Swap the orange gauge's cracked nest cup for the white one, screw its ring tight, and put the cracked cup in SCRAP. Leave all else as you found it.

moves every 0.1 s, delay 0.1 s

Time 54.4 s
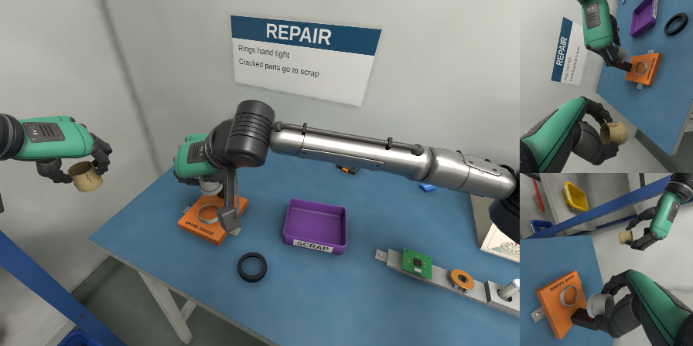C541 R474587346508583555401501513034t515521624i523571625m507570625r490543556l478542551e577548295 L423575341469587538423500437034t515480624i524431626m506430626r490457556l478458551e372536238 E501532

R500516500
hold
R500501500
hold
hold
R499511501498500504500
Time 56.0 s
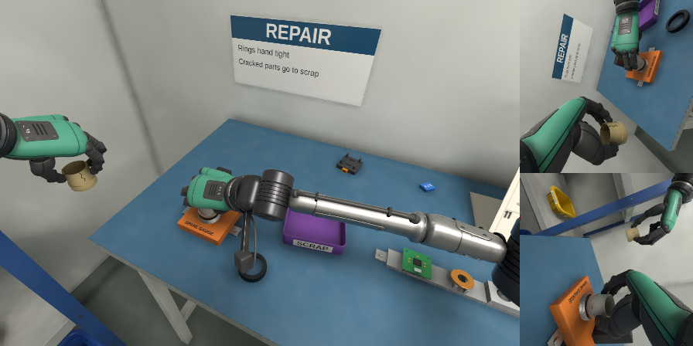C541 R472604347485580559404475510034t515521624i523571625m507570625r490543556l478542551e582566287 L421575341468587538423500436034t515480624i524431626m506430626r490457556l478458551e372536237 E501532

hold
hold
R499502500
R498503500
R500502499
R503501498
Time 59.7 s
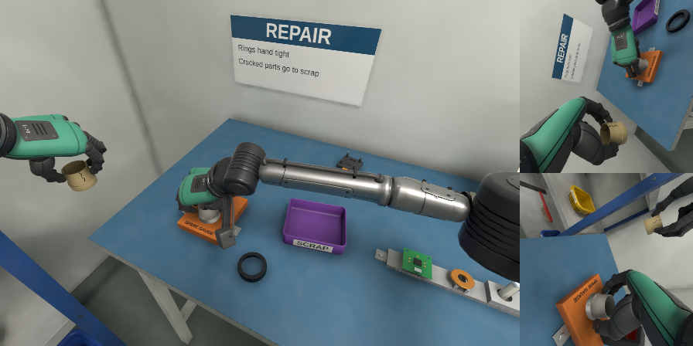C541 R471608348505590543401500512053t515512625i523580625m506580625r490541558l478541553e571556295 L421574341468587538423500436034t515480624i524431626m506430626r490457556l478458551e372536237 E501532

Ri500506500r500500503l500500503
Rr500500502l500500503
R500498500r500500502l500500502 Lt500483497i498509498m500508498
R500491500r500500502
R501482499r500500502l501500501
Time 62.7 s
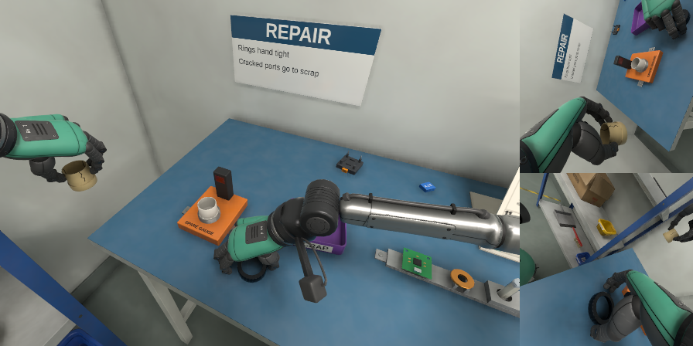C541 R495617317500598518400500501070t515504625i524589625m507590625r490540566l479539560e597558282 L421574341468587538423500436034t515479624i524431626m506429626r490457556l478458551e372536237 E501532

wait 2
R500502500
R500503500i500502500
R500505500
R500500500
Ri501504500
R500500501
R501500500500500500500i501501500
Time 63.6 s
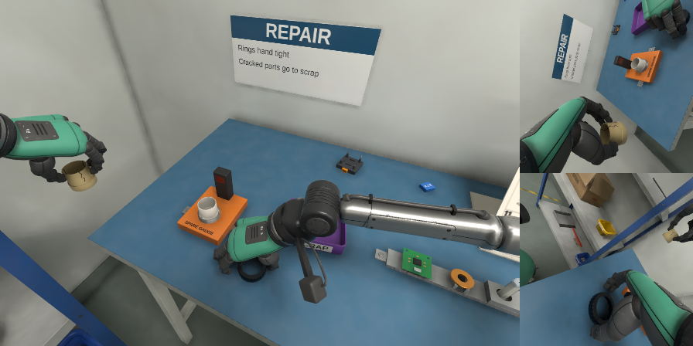C541 R495617317500598518400500501070t515504625i523590626m507590625r490540566l479539560e597558282 L421575341468587538423500436034t515479624i524431626m506429626r490457556l478458551e372536237 E501532

hold
R500500500
R500499500500501499500t500504500i500495500m500494500
R501498500t500510500i500489500m500489500
R501498500500500499500t500511500i499488500m500488500
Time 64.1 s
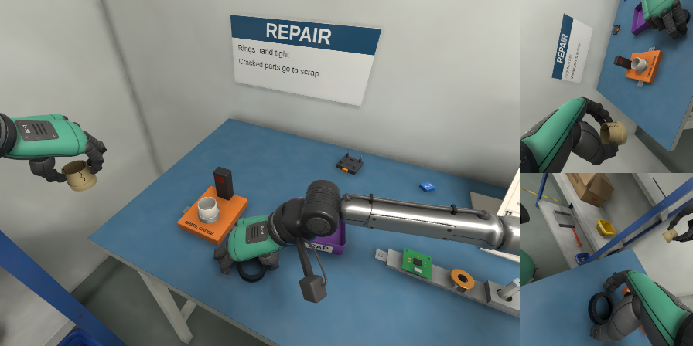C541 R495617317500598517400500502070t515505625i524590625m507589625r490540566l479539560e598558282 L421574341468587538423500436034t515479624i524431626m506429626r490457556l478458551e372536237 E501532

Rt500510500i500488500m500488500
R500493500t500498500i500492500m500499500
R500481500t501510499i499497500m499495499r500500499l500500499
R499469501t502525496i499493499m499491497r500500497l501500497
R498462502t503535493i498489498m499486496
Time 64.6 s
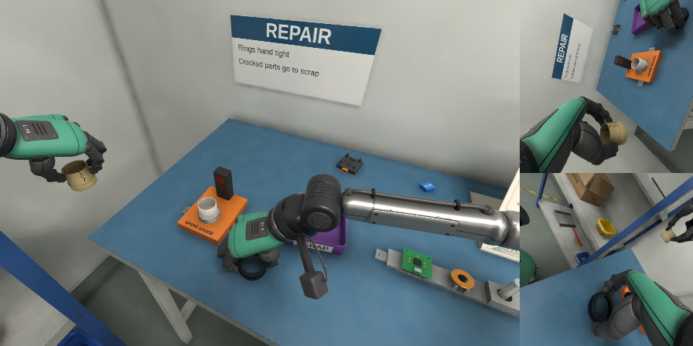C541 R496613317501598517400500502053t515509625i524577626m507578626r490540566l479539560e598556282 L421574341468587538423500436034t515479624i524431626m506429626r490457556l478458551e372536237 E501532

R493461508500501500500t502531493i499487497r500500497l501501497
R484465518t501533492i498482496m500481494r500500497l501500497
R477475527499502500500m500481495r500500497e473488520
R472485533499503500500r500500497l500500498e467491520
R472492535i498483497r500500497l500500498e465495518
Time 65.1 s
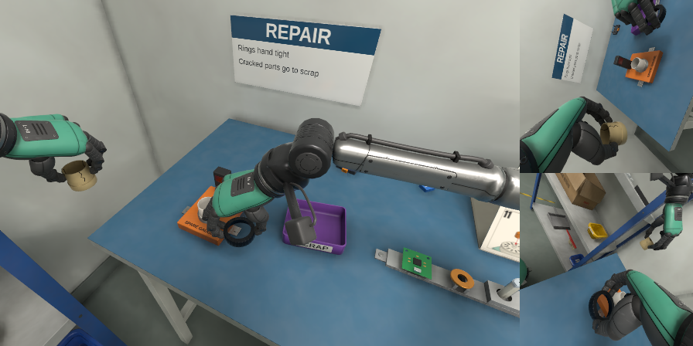C541 R490595325501599517400500503050t515513625i524578625m505578625r491540561l480539555e591549289 L421574341468587538423500436034t515479624i524431626m506429626r490457556l478458551e372536237 E501532

R473493533501502500500
R476495530501502500500m501482495r500501498l500501498
R478496527501502500500
R482497523
R485497519501501501500r499501499l500501499
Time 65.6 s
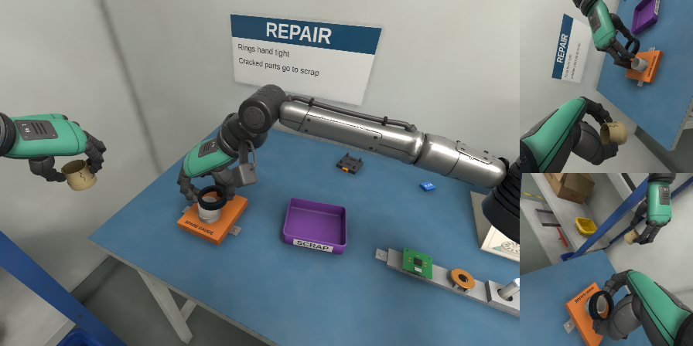C541 R476591342503599516400501507050t515513625i524578625m506578626r491540558l479540552e573547296 L421574341468587538423500436034t515479624i524431626m506429626r490457556l478458551e372535237 E501532

R490498512501501501500
R495499505
Rr500501499l500501499
hold
hold
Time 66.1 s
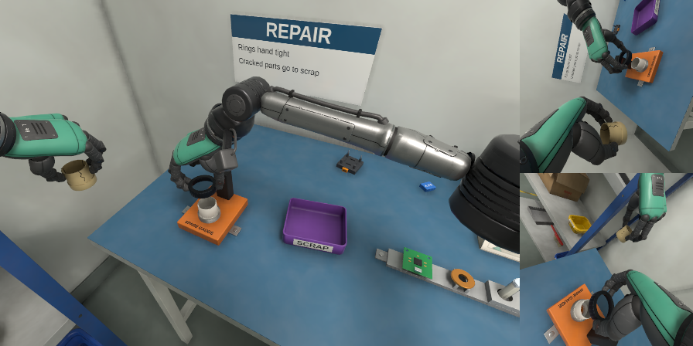C541 R471590348502599517400501509050t515513625i524578625m506578626r490542557l478541551e566547298 L421574341468587538423500436034t515479624i524431626m506429626r490457556l478458551e372535237 E501532

R502504499503500503500
R503508498505500506500
R504512498507501508500
R504513497508501509500
R504513497508500510500
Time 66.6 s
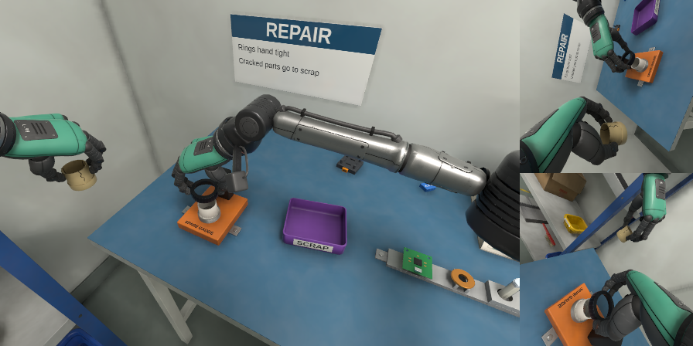C541 R472594347493597525401491509050t515513625i524578625m506578626r490542556l478542551e572551296 L421574341468587538423500436034t515479624i524431626m506429626r490457556l478458551e372535237 E501532

R503512498507500509500
R503512498506500507500
R502510498505500506500
R502508499504500505500e508506495
R501506499503499504500
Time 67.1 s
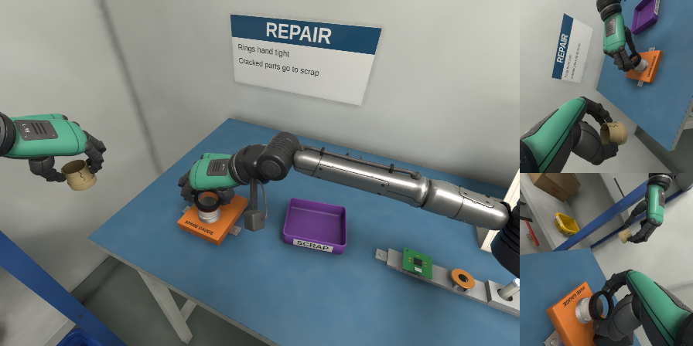C541 R473600347481591536403477507050t515513625i524578625m506578626r490542556l478542551e580559291 L421574341468587538423500436034t515479624i524431626m506429626r490457556l478458551e372535237 E501532

hold
R500501499500500501500 Lt502484497m500509497
hold
hold
hold
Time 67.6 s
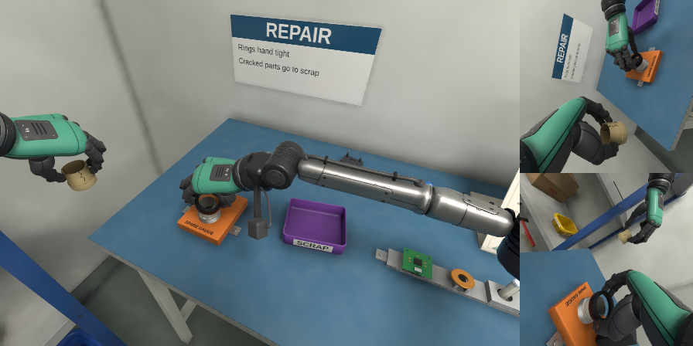C541 R473602347477590538404473506050t515513625i524578625m506578626r490542556l478542551e582560290 L421574341468587538423500436034t515480624i524431626m506430626r490457556l478458551e372535237 E501532

R499502500
R499504500
R498504501
R497502502499500499500
R497501502498500497500
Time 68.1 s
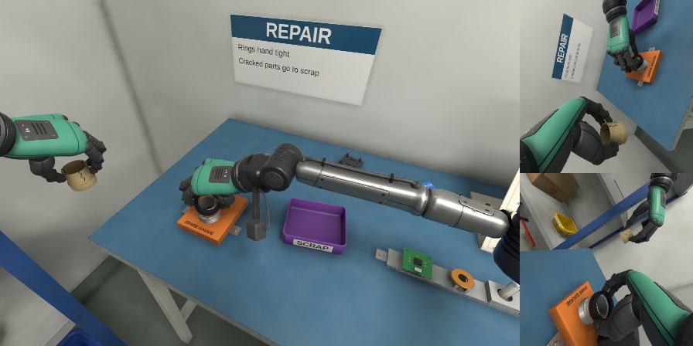C541 R472603347477590537404473506050t515513625i524578625m506578626r490542556l478542551e581560290 L421574341468587538423500436034t516480624i524431626m506430626r490457556l478458551e372535237 E501532

R497500502497500495500
R496501502494500492500
R496502502492500488500 Lt500484497
R496503502491500486500
R497503502491500486500
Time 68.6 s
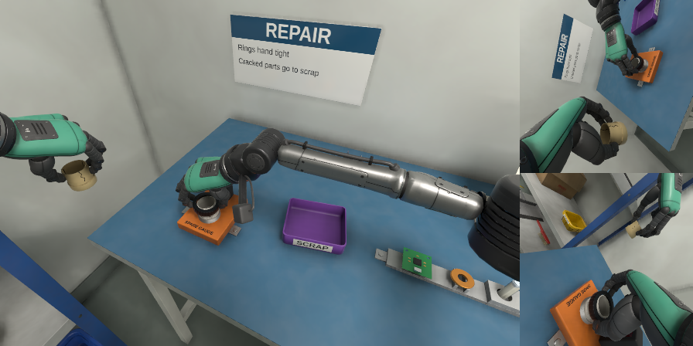C541 R471604348491596528401489508050t515513625i524578625m506578626r490542556l478542551e574557294 L421574341468587538423500436034t515480625i524432626m506430626r490457556l478458551e372536237 E501532

R499504501494500491500
R501505500
R502505499
R501505499500500500500
R500505499
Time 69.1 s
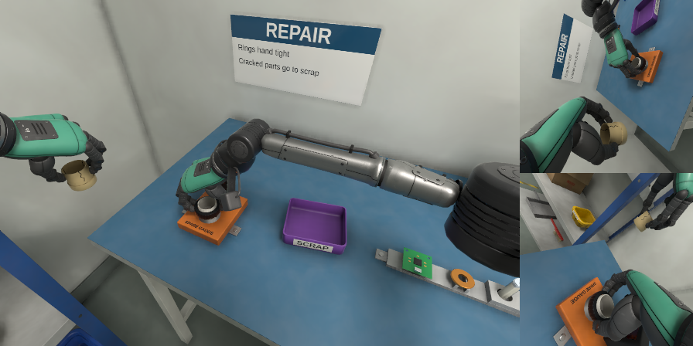C541 R471607348502598521400500508050t515513625i524578625m506578626r490542556l478542551e567554296 L421574341468587538423500436034t515480625i524432626m506430626r490457556l478458551e372535237 E501532

R500505500
R500504500
R500505500
hold
hold
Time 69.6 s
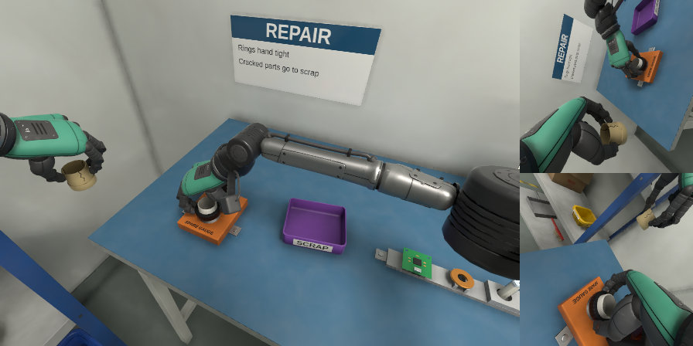C541 R471609348502598521400500509050t514513624i524578625m506578626r490542556l478542551e566555296 L421574341468587538423500436034t515480625i524432626m506430626r490457556l478458551e372536238 E501532

hold
R500504500500506501500
R500504500500512501500e503496500
R500504501500515500500
R499502501500515500500
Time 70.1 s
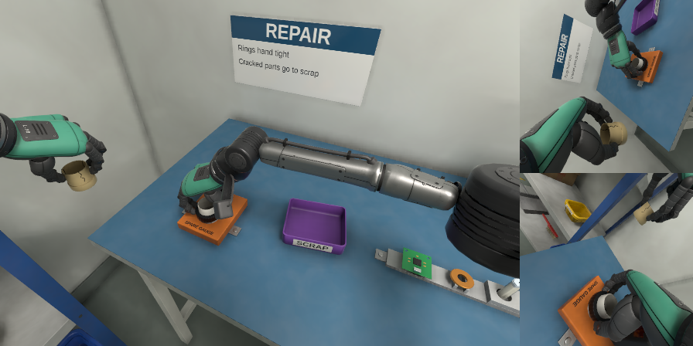C541 R471610348504598520402500520050t513512624i524577625m507577625r490542556l478542551e567555296 L421574341468587538423500436034t515480625i524432626m506430626r490457556l478458551e372536237 E501532

R499502500500515500500
R499502501500516500500
R499502501499516500500
R498501500500514500500
R499501500500509499500
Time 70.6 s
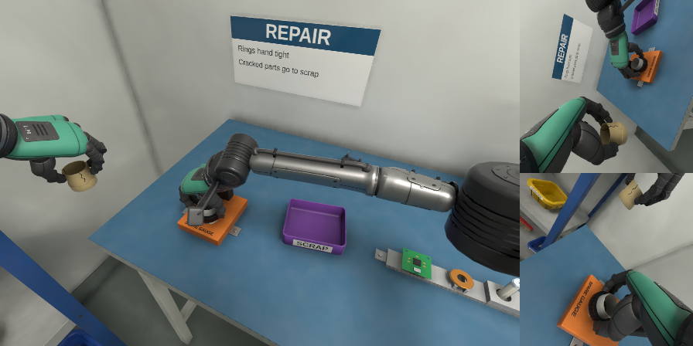C541 R471610348509598518412499547050t514512624i524577625m507577625r490542556l478542551e566554297 L421575341468587538423500436034t515480625i524432626m506430626r490457556l478458551e372536238 E501532

R499502500t504535492i498485498m500485496r500501499
hold
hold
R500500500500500500500
hold
hold
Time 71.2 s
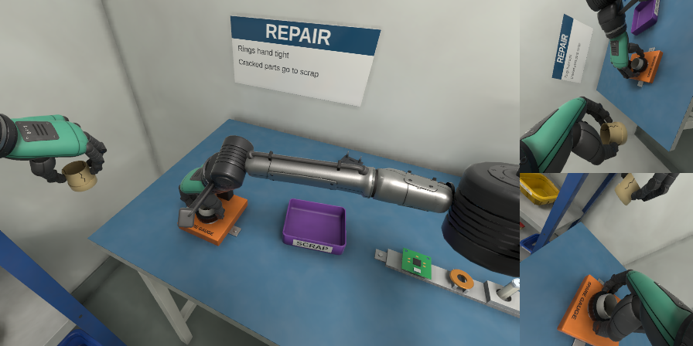C541 R471610348510598518414499552050t514512624i524577626m507577625r490543555l478542550e566554297 L421575341468587538423500436034t515480625i524432626m506430626r490457556l478458551e372536237 E501532

hold
R500500500500500500500
hold
hold
hold
R500500500500500500500
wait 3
R499501500499502499500t504529495i498488498m499487497
R499502500499505499500t501511499i499495499m500495499
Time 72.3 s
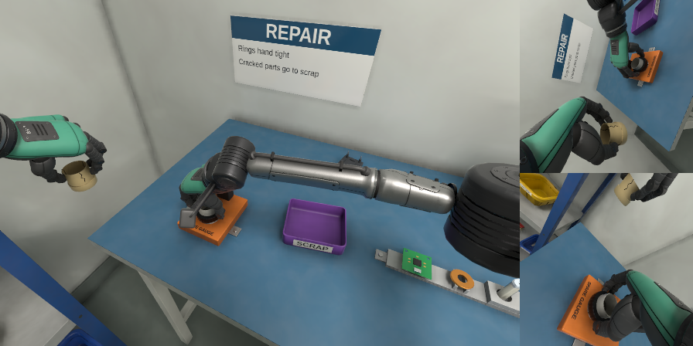C541 R471610348509598518414498551050t514512624i524577626m507577625r490543555l478542550e566554296 L421575341468587538423500436034t515480625i524432626m506430626r490457556l478458551e372536237 E501532

R499502500499506499500t500499500i500501500m500501500
R500503500499504499500
R503505502497497501500t500499500i500502500m501502500
R504507504495489502500t501499500i500503500m500502500
R499504505494485503500t500496500i500505500m500505500r500500501l500500501
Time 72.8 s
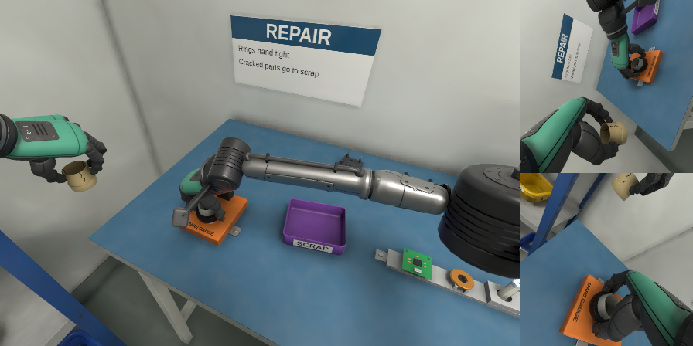C541 R471611348510598515416500555055t514509624i524579626m507579625r490543555l478542550e565555296 L421575341468587538423500436034t515480625i524432626m506430626r490457556l478458551e372536237 E501532

R492502501494485503500t501493500i500511500m500510500r500499504l500499503
R487501496496489503500t501488499i500518499m500514500r500497505l501497504
R486501491498493502500t501489499i500521498m500513500r500498506l500499504
R485500491499496501500t501492500i500514499r500499503l500499502
R485499493i500501500r500500502l500500502
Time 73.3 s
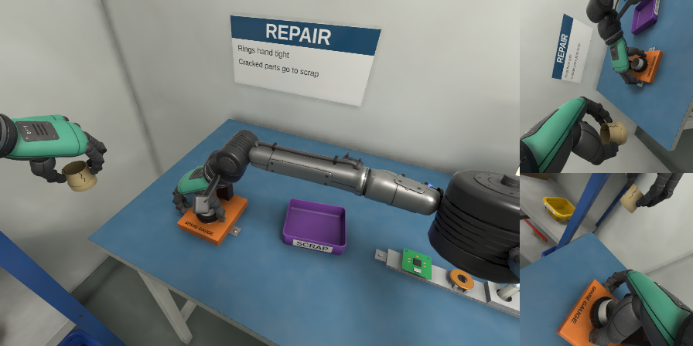C541 R468612348503600509407500536080t514498624i524593625m507591625r490541560l478540554e562557296 L421575341468587538423500436034t515480625i524432626m506430626r490457556l478458551e372536237 E501532

R484499495t500500501i500495501r500500502
R484499499t500504501i500494501l500500502
R483499502t499508501r500500502
R484500506t498510501r500500502l500500502
R487500509t496510501r500500502e481496501
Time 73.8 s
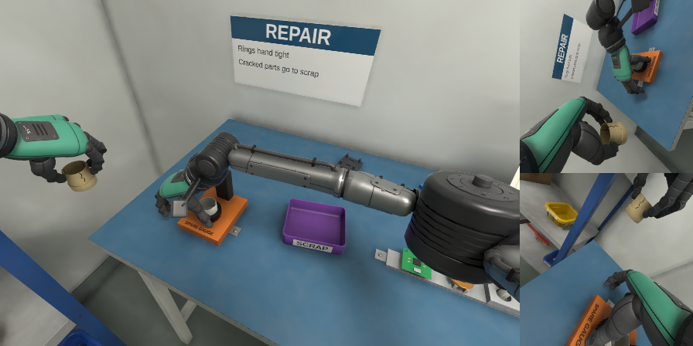C541 R458612346502600508406500534092t519490623i523597625m507596625r490540564l478540557e555557297 L421575341468587538423500436034t515480625i524432626m506430626r490457556l478458551e372536237 E501532

R490500511t494508501l501500502
R493500514t492506501
R497500515t490504500
R500500516
R503500515t492497499
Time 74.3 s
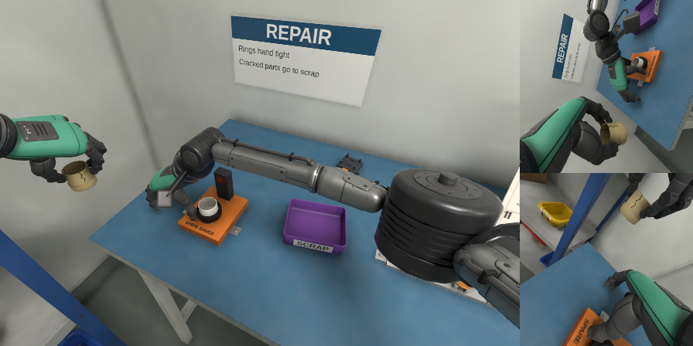C541 R453612351502600508406500534079t518503625i523597625m507596625r490540566l479540559e546556296 L421575341468587538423500436034t515480625i524432626m506430626r490457556l478458551e372536237 E501532

R507501514t494495499
R510501513t495493499
R512500511t497491499
R514500508t500489498
R516500505t502488498
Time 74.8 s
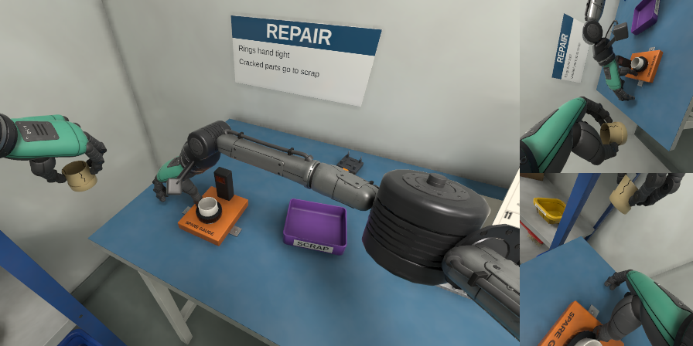C541 R455612358502600508406499534077t509505625i523597625m507596625r490540566l479540559e543556296 L421575341468587538423500436034t515480625i524432626m506430626r490457556l478458551e372536237 E501532

R517500502t505487498
R516500498t507487498
R514500495t509490499
R512500491t511493499
R510500489t512497500 Li500508498m500508498
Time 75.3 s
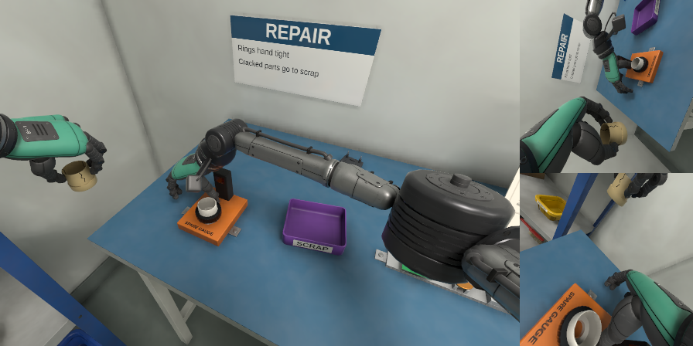C541 R462612359502600509406499533088t507493623i523597625m507596625r490540566l479540559e550557296 L421575341468587538423500436034t515480625i524432626m506430626r490457556l478458551e372536237 E501532

R507500486t512500501e517497501
R505500485t511503502e515497501
R501499484t510505502
R497500484t508508502
R494500486t505510502
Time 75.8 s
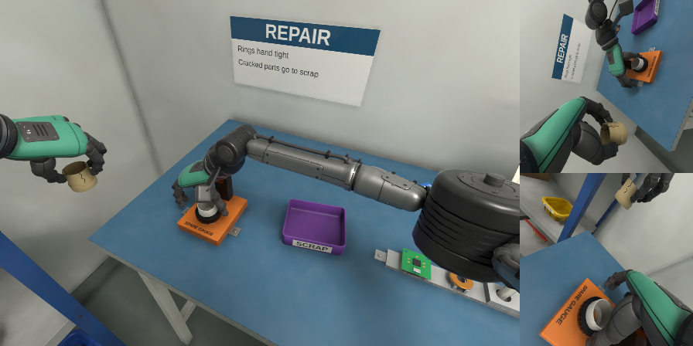C541 R466612353502600508406499533094t517487622i523597625m507596625r490540566l479540559e558557296 L421575341468587538423500436034t515480624i525432626m506430626r490457556l478458551e372536237 E501532

R492499487t502512502
R489499490t500512502
R487499493t498511502
R486499495t496511502
R487500499t494510502
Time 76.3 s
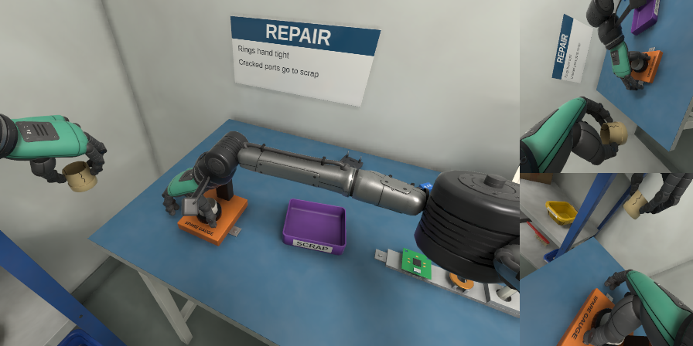C541 R462612346502600508406499534087t523494624i523597625m507596625r490540566l479540559e558557297 L421575341468587538423500436034t515480624i525432626m506430626r490457556l478458551e372536237 E501532

R487500502t492508501 Lt502483497
R488500505t491506500
R489500508t491504500
R491500511t491502500
R494500513t490500499
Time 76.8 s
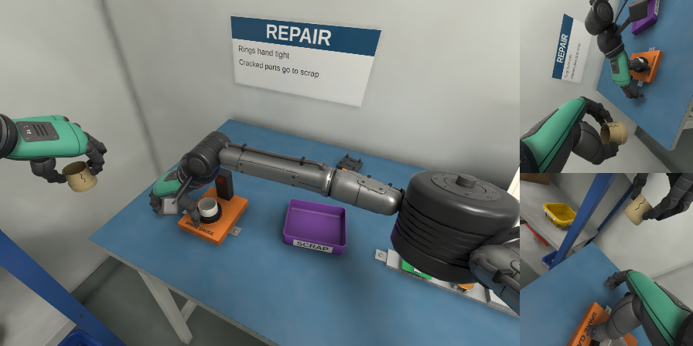C541 R455612347502600508406500534079t520503625i523597625m507596625r490540566l479540559e550557296 L421575341468587538423500436034t515480625i525432626m506430626r490457556l478458551e372536238 E501532

R497500515t490498499
R500500515t490496499
R502500514t492493499
R503500509t495492498
R503500504t496492498
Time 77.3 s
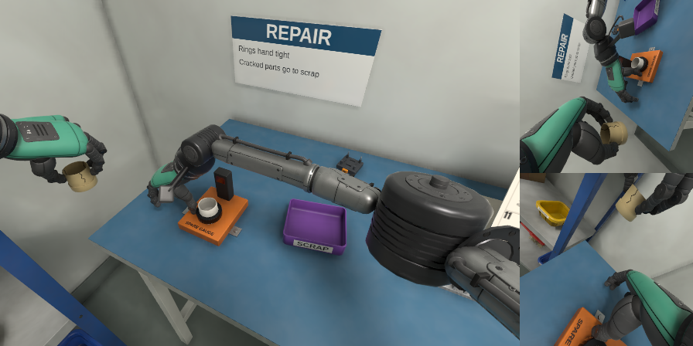C541 R452612354502600508406499534078t512504625i523597625m507596625r490540566l479540559e543557296 L421575341468587538423500436034t515480625i525432626m506430626r490457556l478458551e372536237 E501532

Rt498491498
Rt499490498
R504500501500500499500t500489498
R507500505t501488498
R510500510t502486498
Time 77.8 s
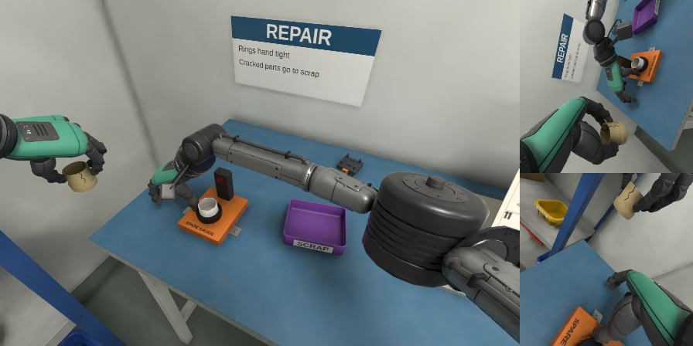C541 R452612355502600508406499534079t511503625i523597625m507596625r490540566l479540559e543556295 L421575341468587538423500436034t515480625i525432626m506430626r490457556l478458551e372536237 E501532

R514500511
R516500508t502484497
R518500505t503483497
R517500501t506482496
R515499496t509484497e519499503
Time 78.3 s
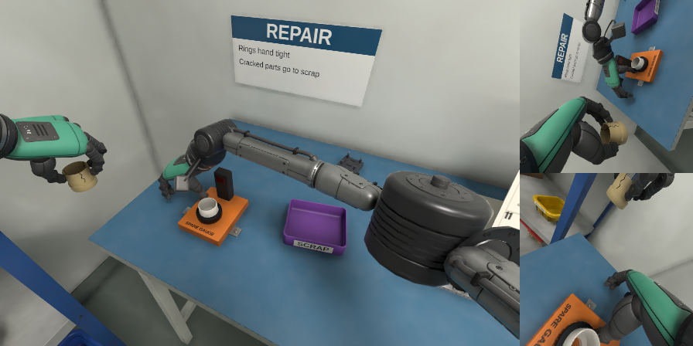C541 R458612359503600508406500534082t508500624i523597625m507596625r490540566l479540559e544557295 L421575341468587538423500436034t515480625i525432626m506430626r490457556l478458551e372536237 E501532

R514499493t511490498e520498503
R512499491t512496499
R510499489t512501501 Lt503483496i498509497
R507500487t509505502
R504500486t508507502
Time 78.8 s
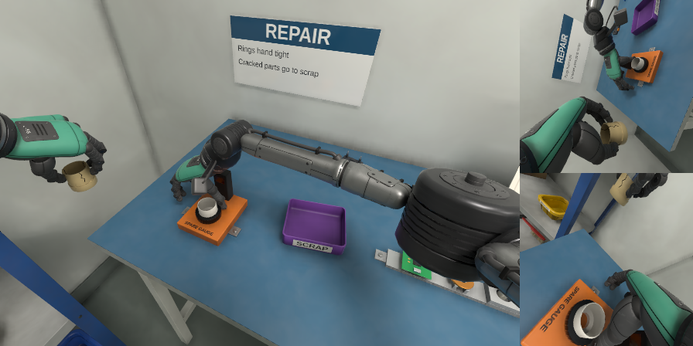C541 R465612357503600508406500533096t515485621i523597625m507596625r490540566l479540559e554556296 L421575341468587538423500436034t515480625i525432626m506430626r490457556l478458551e372536237 E501532

R501500485t506509502
R498500484t506510502 Lt501484497
R494500485t504510501
R491500487t502511501
R488500489t499511501
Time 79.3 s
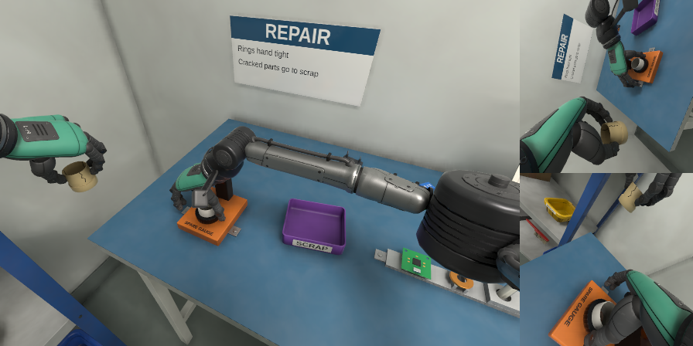C541 R466612350503600508406500534091t521491623i523597625m507596625r490540566l479540559e559557296 L421575341468587538423500436034t517480625i524432625m506430626r490457556l478458551e371536237 E501532

R486499492t497510501
R486499496t495508501 Lt500483497
R487499499t493507501
R487499502t491505501
R487500505t490504501
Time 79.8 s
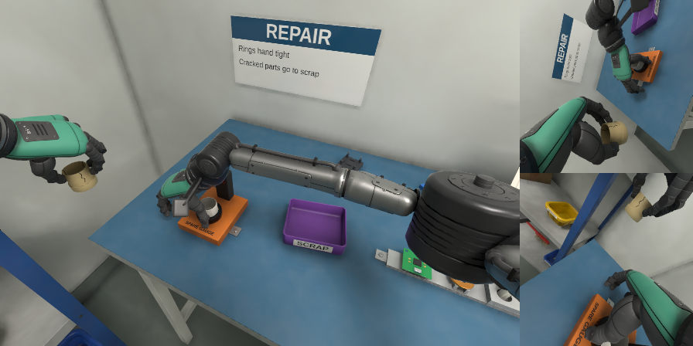C541 R459612346503600508406500534082t522499624i523597625m507596625r490540566l479540559e555557296 L421575341468587538423500436034t516480625i524432625m506430626r490457556l478458551e372536237 E501532

R489500508t490502500
R491500510t490501500
R494500513t490499499
R497500515t490497499
R501500515t491495499
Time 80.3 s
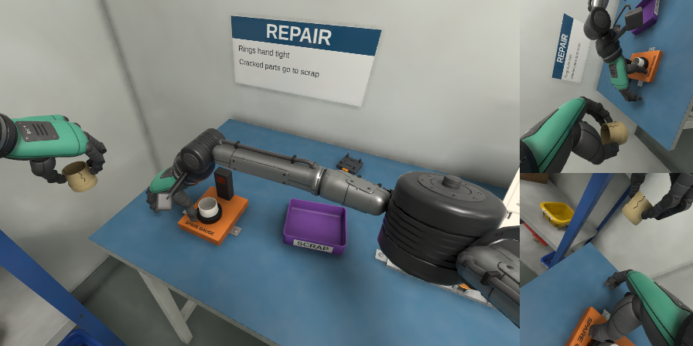C541 R453612349503600508406500534077t517504625i523597625m507596625r490540566l479540559e547557296 L421575341468587538423500436034t516480625i524432625m506430626r490457556l478458551e372536237 E501532

R504500515t492493499
R507500514t495491498
R509500512t497490498
R512500511t499489498
R515500508t501488498e508497502
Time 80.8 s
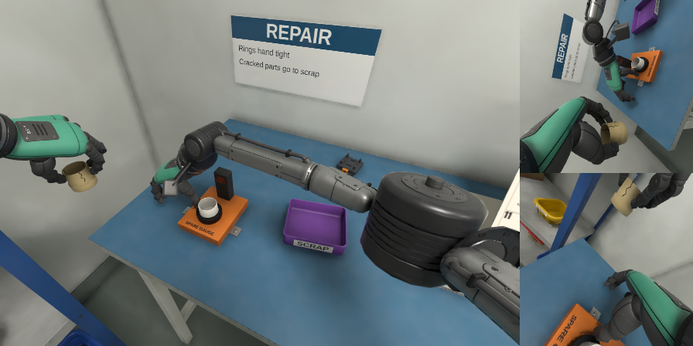C541 R454612356503600508406500534078t509504625i523597625m507596625r490540566l479540559e542556295 L421575341468587538423500436034t516480625i524432625m506430626r490457556l478458551e372536237 E501532

R516500505t503487498e513496503
R516500501t506487498e516497503
R516501498t508489499e518499503 Lt500483496i499508498
R514500495t510492499
R512500491t511496500
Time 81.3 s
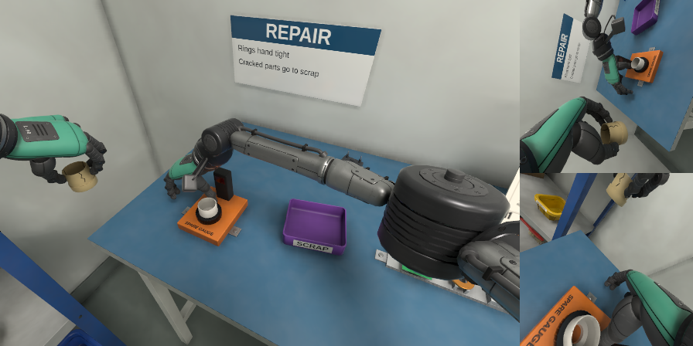C541 R461612359503600508406500534088t507493623i523597625m507596625r490540566l479540559e548555296 L421575341468587538423500436034t516480625i524432625m506430626r490457556l478458551e372536237 E501532

R510500489t511499500
R507500487t511501501
R504500485t511503501
R501500484t509505502
R499500483t509507502
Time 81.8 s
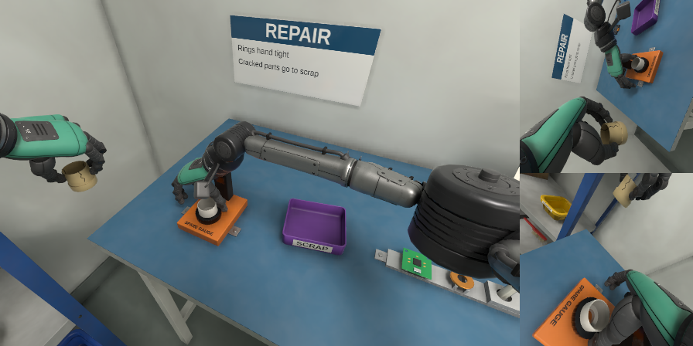C541 R466612354503600509406500533092t513490623i523597625m507596625r490540566l479540559e557555297 L421575341468587538423500436034t515480624i524432625m506430626r490457556l478458551e372536237 E501532

R505499486t507508502
R512499490500500500500t504510502
R513500495502494500500t500508501
R508501496504488499500t495502500
R505500497505486499500t494499500
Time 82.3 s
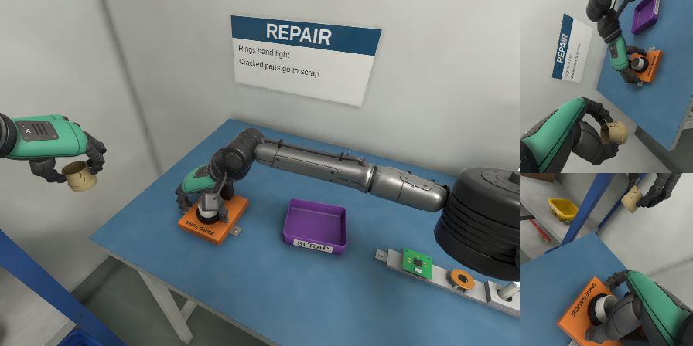C541 R470612349503600509405500532084t521497625i523597625m507596625r490540566l479540559e565556296 L421575341468587538423500436034t515480624i524432625m506430626r490457556l478458551e372536237 E501532

R504500497505486499500
R502500498503491499500
hold
R500500500500500500500
hold
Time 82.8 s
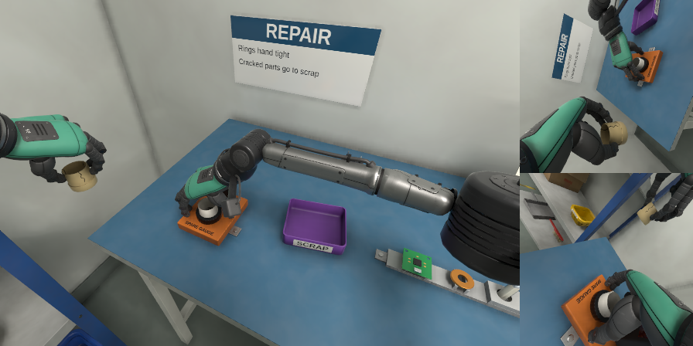C541 R472612348502599517401500512084t516497625i523597625m507596625r490540566l479540559e566557296 L421575341468587538423500436034t515480624i524432625m506430626r490457556l478458551e372536237 E501532

Rt499501500i500497500m499497500
Rt499507500i500492500m499492500
Rt500510500i500488500m500488500
Rt500510500i500488500m500488500
Rt500509499i500488500m500488500
Rt500509500i500488500m500488500
